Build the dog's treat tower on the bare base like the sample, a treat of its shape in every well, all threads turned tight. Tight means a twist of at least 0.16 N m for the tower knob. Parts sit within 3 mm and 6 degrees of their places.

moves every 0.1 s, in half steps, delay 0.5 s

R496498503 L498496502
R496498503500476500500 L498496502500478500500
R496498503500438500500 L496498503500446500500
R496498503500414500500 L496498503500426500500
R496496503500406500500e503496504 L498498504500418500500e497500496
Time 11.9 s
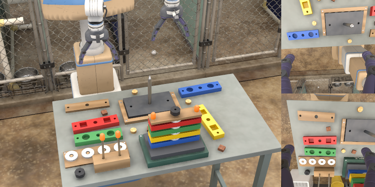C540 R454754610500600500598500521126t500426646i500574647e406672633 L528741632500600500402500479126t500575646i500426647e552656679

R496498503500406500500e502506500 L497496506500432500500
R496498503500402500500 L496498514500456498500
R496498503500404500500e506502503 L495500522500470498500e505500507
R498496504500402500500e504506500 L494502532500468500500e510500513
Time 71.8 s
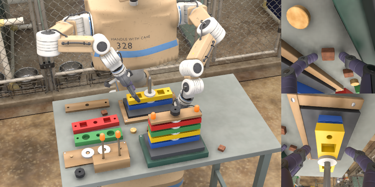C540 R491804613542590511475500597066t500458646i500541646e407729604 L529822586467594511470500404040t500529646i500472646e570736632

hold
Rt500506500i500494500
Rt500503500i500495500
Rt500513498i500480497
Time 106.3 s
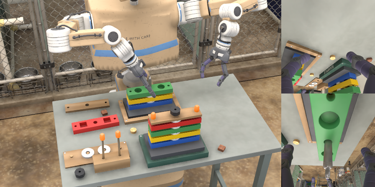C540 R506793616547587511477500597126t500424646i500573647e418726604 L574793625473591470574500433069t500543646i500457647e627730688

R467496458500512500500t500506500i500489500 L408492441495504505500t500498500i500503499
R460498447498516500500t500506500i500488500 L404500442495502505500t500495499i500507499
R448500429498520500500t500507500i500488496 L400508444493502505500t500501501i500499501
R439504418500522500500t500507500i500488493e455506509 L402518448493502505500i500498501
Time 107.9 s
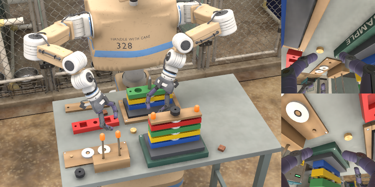C540 R467804560547587486530499595051t500464635i500532631e393736606 L505807585461584463569500428041t500529646i500472647e579731636

R502518500t500501497i500502500 L492512497
hold
hold
L502498502
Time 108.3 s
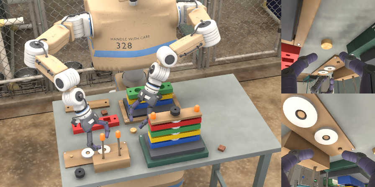C540 R459816548544587480543499590047t500467632i500530630e394742605 L491815579459583462568500427041t500529646i500472647e566737632

hold
hold
R505494505
hold
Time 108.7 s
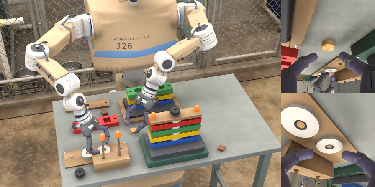C540 R459820548543587478545500589047t500468630i500531630e394746605 L488818577458582461568500427041t500529646i500472647e563741631

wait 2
L502506502
L502516504
L502520504
L504516502
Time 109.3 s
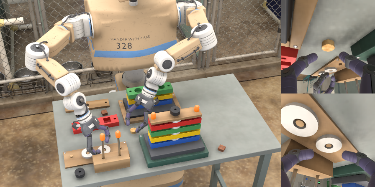C540 R459820548543587478545500589048t500468630i500532630e394745605 L488818577458582461568500427041t500529646i500472647e563741631

L504510502
hold
hold
hold
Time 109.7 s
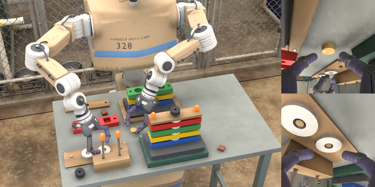C540 R459820548543587478545500589048t500468630i500532630e394745605 L488821578458582461568500427041t500529646i500472647e563742630

hold
hold
L504496502
hold
L503496504
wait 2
L502498502t500494500i500505500
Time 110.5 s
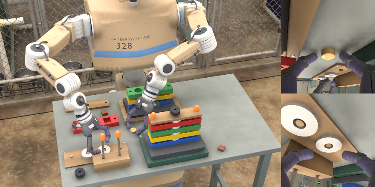C540 R459820548543587478545500589048t500468630i500532630e394745605 L489823577458582461568500427041t500529646i500472647e563744630

Lt500496500i500502500
Lt500495499i500507499
Lt500495500i500504500
Lt500494500i500505500
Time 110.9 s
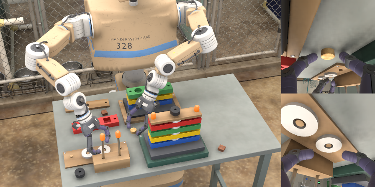C540 R459820548543587478545500589048t500468630i500532630e394745605 L489823578458582461568500427041t500529646i500472647e564744630

Li500504500
Lt500496500i500505500
L502494502t500497499i500503499
L502476504500504500500t500494498i500507498
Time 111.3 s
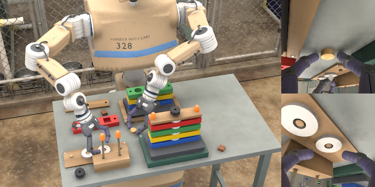C540 R459820548543587478545500589048t500468630i500532630e394745605 L489823578458582461568500427032t500524646i500476646e564744630

L503454506500508500500t500491497i500512496
L504430515500512500500i500513496
L507414529500516500500t500491497
L508412549500520500500i500513496
R502498502500502500500 L512418566500520500500e540442523
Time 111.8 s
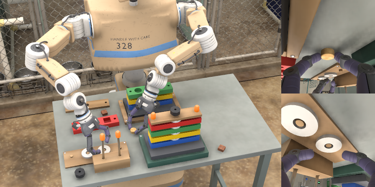C540 R459820548543587478545500589048t500468630i500532630e394745605 L489823578458582461568500427022t500519646i500480647e564744630

L515426580500520500500e543444527
L517434591500522500500e547452530
R502496504 L517452597502522500500e545466528
L515468594502520500500
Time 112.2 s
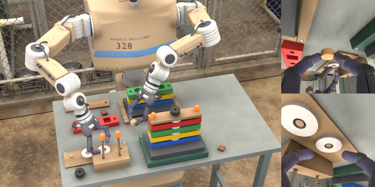C540 R459820548543587478545500589048t500468630i500532630e394745605 L490810580455582464562500421020t500518646i500481646e567736632

L515486580502516500500
L511500562502512500500
L506502537
hold
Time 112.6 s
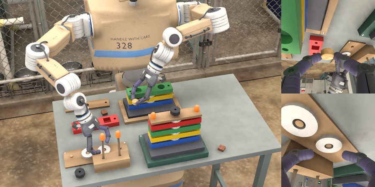C540 R459820548543587478546500589048t500468630i500532630e394746605 L492795596450582471550499413020t500517646i500481646e577724638

hold
hold
hold
hold
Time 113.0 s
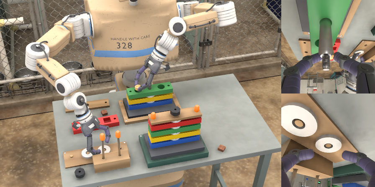C540 R459820548543587478546500589048t500468630i500532630e394745605 L495791612447582477539499408020t500517646i500481646e584721642

L502500502
hold
hold
hold
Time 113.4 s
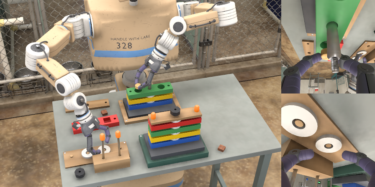C540 R459820548543587478546500589048t500468630i500532630e394745605 L495791614447582478539500408020t500517646i500481646e584721642

R502506502 L500506504
R502514502 L500512502
R502518502 L500514502
R502516504 L502510502
R500510504
hold
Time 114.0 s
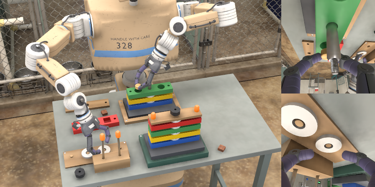C540 R459820548543587478546500589048t500468630i500532630e394745605 L495792614447582478539500408020t500517646i500481646e584721642

hold
hold
Rt500510500i500495501 Lt500496499i500507498
Lt500499500i500501500
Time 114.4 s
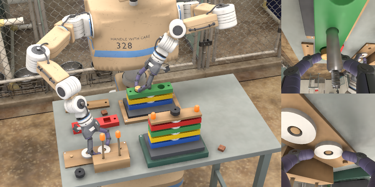C540 R459824548543587478546500589048t500467630i500532630e394748604 L495795614447582478539500408020t500517646i500481646e584723641

Rt500499501i500499500 Lt500502500i500498500
Rt500502498i500487495 Lt500504500i500496500
Rt500510495i500476488 Lt500510500i500491500
Rt500517492i500471485 Lt500510500
Ri500473486 Lt500506500i500495500
Rt500520490i500470485
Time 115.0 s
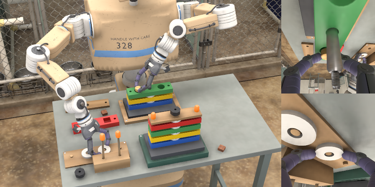C540 R459824548543587478546500589044t500472631i500532631e394748604 L495795614447582478539500408021t500518646i500481647e584723641

hold
R502494504 L502496500
R503476506500498500500 L506486481
R509454511500494500500 L511474459
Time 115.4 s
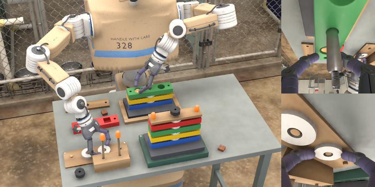C540 R459824548543587478546500589044t500470631i500530630e394748604 L495795614447582478539500408036t500527646i500473647e584723641

R519436524500490500500e504462502 L520464438500496496500
R527434540500488500500e503458504 L531466429503492490500
R527446542500490500500 L548482437505490489500
R524460537500492500500 L562504453506488487500
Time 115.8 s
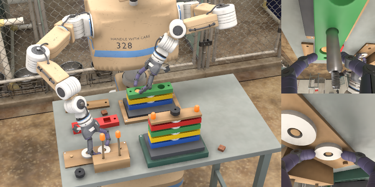C540 R459824548543587478546500589043t500470631i500530631e394747604 L495794613447582478538500408040t500529646i500472647e584723641

R526464537500492500500 L578528469506484485500
R531460544500490500500 L591544481508482483500e520508504
R539450557500486500500 L596552489508482483500e522510505
R548440568502484500500 L596554491508484483500e520514502
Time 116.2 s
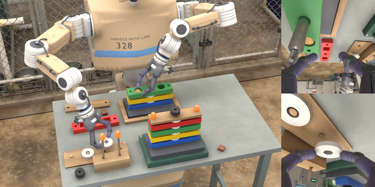C540 R462814552544587480541500591040t500471630i500528630e393741605 L499789601450584478541500409040t500529646i500472647e583720641

R555434577502482500500 L596556491510484483500e518518500
R559436582500482500500 L596556491512482483500e514520498
R558440584500482500500 L590554491510482485500e509524493
R558444586502482500500 L582552492510484485500e505526491
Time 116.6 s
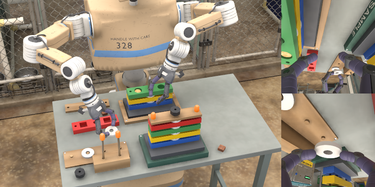C540 R468806560546587482535501594040t500471631i500528630e393737606 L514794593461590478550500413040t500529646i500472647e585721642

R560448588502482500500 L563548495507488489500e499522490
R562454590502482500500 L541540497507492491500
R562462590500482500500 L518522500
R561468592500480498500 L506506503500498498500
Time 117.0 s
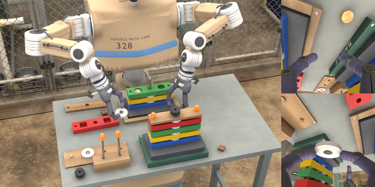C540 R479793575547587488524501597040t500471631i500528630e396730607 L534806591475595481560500420040t500529646i500472647e589724643

R562474590500482498500 L500498502
R555480581502484500500
R541492561502488500500
R527502542500492498500
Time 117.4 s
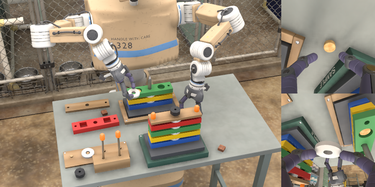C540 R491783593548588494512500599040t500471631i500528630e404722608 L548817590484598486567500426040t500529646i500472647e590728641

R512504520500496498500
hold
R498498502
hold
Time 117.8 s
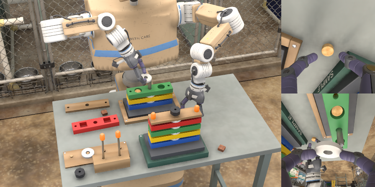C540 R503778611548588500499501600040t500471631i500528630e415717608 L549818589485598486568500426040t500529646i500472647e590729641

hold
hold
R498498502
R496498502 L498496502
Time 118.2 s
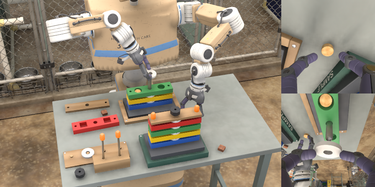C540 R507779616549587502495500600040t500471631i500528630e419717608 L549818589485598486568500426040t500529646i500472647e590729641

hold
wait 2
R498500504496500498500 L498508502
R497500506493500495500 L498516504
R497500506491500493500 L500520504
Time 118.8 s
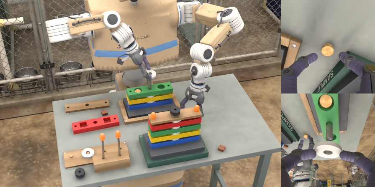C540 R507779616549587502495500600040t500471631i500528630e419717608 L549818589485598486568500426040t500529646i500472647e590729641

R497502506491500493500 L500518504
R498508504 L500510502
R498516502e498506498
R498520502
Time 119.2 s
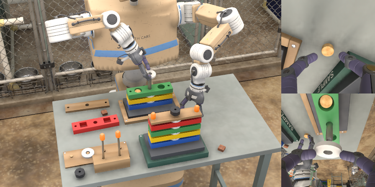C540 R507779616550587500495503600040t500471631i500528630e418717608 L548820589485598486568500426040t500529646i500472647e590730641

R500522502
R500524502
R500528502
R500542504
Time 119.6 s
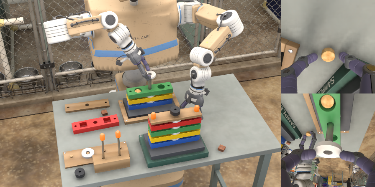C540 R506780617553585497496507600040t500471631i500528630e417718607 L549822589485598486568500426040t500529646i500472647e590731640

R498554504
R498546502
R498530502
R500516504
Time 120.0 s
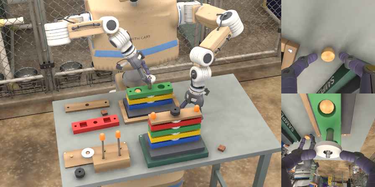C540 R507786617553585497496507600040t500471631i500528630e417720606 L549822589485598486568500426040t500529646i500472647e590732640

R500510504
hold
hold
Rt500514493i500478490 Lt500493500i500506500
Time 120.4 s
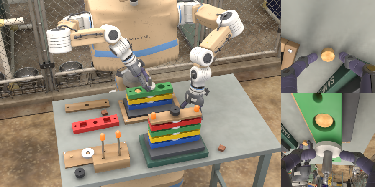C540 R506796616553585497496507600040t500471631i500528630e419726604 L549822589485598486568500426040t500529646i500472647e590732640

Rt500505498i500492498 Lt500497499i500503499
Rt500499500i500501500 Lt500494498i500508498
Rt500497500i500503500 Lt500494500i500505500
Rt500494501i500506502 Lt500496501
R496498502t500490506i500511508 Lt500497501i500503501
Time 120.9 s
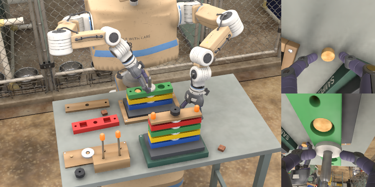C540 R506797617553585497496507600040t500471631i500528630e419728603 L549822589485598486568500426040t500529646i500472647e590732640

R477486503t500494505i500508507 Li500501500
R455474505t500498503i500504504 L500494504t500496499i500505499
R431464504500498502500t500501501i500500501 L498480504t500493498i500510497
R415462500500496502500t500501500 L496460503t500491497i500513496
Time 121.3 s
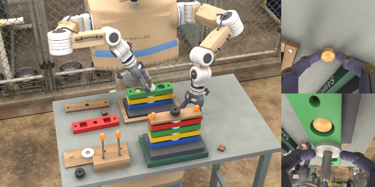C540 R506798617553585497495507600043t500469631i500529630e419728603 L549822589485598486568500426025t500521646i500479646e590732640

R409478487502492502500e396506526 L491440509
R409502473504490502500t500499501e394528526 L484426516t500491497i500513496
R412526457504490502500e406544525 L472420531
R420542446504490502500e423548523 L461424544
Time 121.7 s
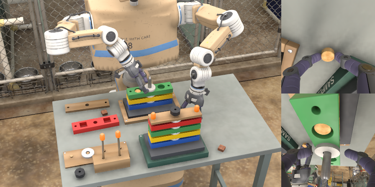C540 R502796617553585497496507600059t500462636i500538637e414727604 L549822589485598486568500426023t500519646i500480647e590731640

R422550442504490502500 L449432556t500491497
R426550443502490502500 L444442562
R425552441502490502500 L440446565
R424550443502490502500 L438452567
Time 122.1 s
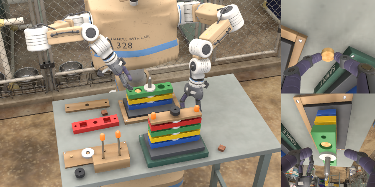C540 R482793613552585500490506599058t500463636i500537637e389730610 L546809592485598485568500426020t500518646i500482646e590723644

R428550445502490502500 L440466567
R436548450502490504500 L442482566e469478502
R454544462500492504500 L451494555
R471538476500494502500 L465502542
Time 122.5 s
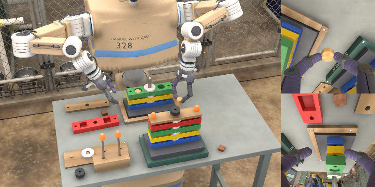C540 R466803601551586507483503598058t500462637i500537637e377740615 L536796603485598485568499426019t500518646i500481646e587714647

R487522490 L483502524
L495500511
hold
hold
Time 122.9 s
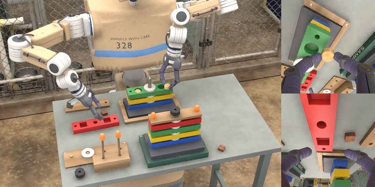C540 R452813590550586512476500597058t500462637i500537637e375744616 L524790614485598485568499426019t500518646i500481646e583710648

hold
hold
R504496502
L504500502
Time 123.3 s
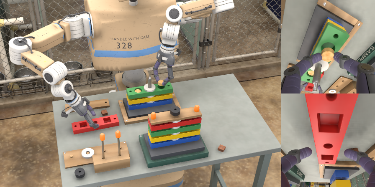C540 R448818587549586513474500596058t500462637i500537637e375746616 L519791620485598486568500426019t500518646i500481646e580709648

R503496504
L502498502
R502496502
hold
R502504502 L502502502
